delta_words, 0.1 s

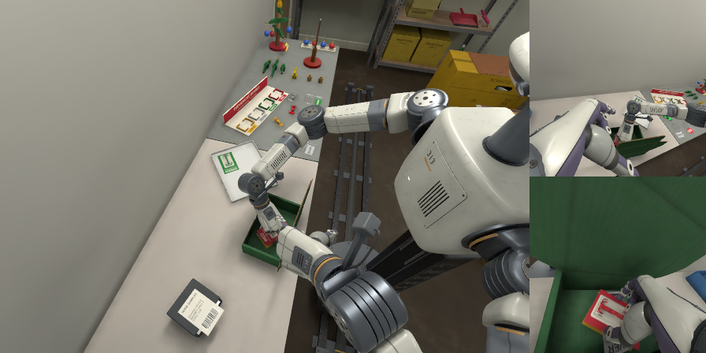R 63 861 391, 11 99 8, 57 0 -82, 33, tips 14 14 125, 15 79 125, 7 44 68, -10 42 60, -22 40 55. L 93 479 218, 29 69 66, 94 -10 -32, 72, tips 15 12 123, 15 -106 124, 6 -43 74, -10 -40 66, -22 -39 60. Base. Camera 909, 2 81 59, 100 -2 0

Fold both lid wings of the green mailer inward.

R up 6 open 1t501500500i500501500m500500505r500498504l501498503 L close 1t500500500i500500500m500500500r500500500l500500500 B500500500
